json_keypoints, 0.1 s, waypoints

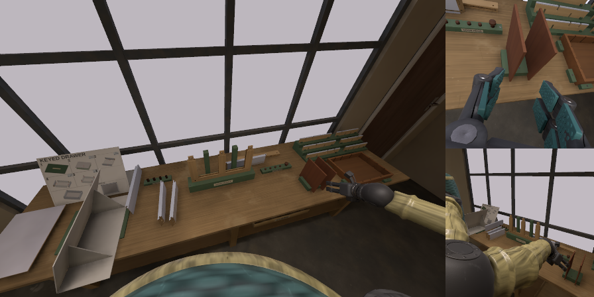R 538 -628 1019, 65 -16 -74, -20 -98 3, 57. Base. Head -5 41. Camera 134 -7 1674, 75 -6 -66, -8 -100 0
{"arm": {"points": [459.9, -609.6, 1108.2, 545.8, -590.8, 1018.0, 530.8, -665.9, 1020.6]}, "base": [0.0, 0.0, 0.000], "head": [-0.079, 0.714]}

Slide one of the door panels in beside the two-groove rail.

{"arm": {"points": [500.4, -624.4, 1135.5, 571.1, -598.9, 1034.5, 561.4, -674.8, 1037.6]}, "base": [0.2, 0.0, -0.002], "head": [-0.082, 0.715]}
